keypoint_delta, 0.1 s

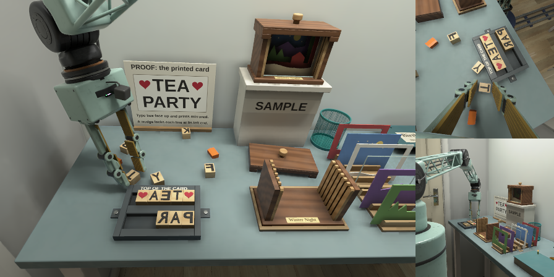R -177 430 432, 24 96 -13, -49 0 -87, 47. Camera 471, 3 60 80, 100 -5 0

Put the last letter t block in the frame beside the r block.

R501499500479501465518501534
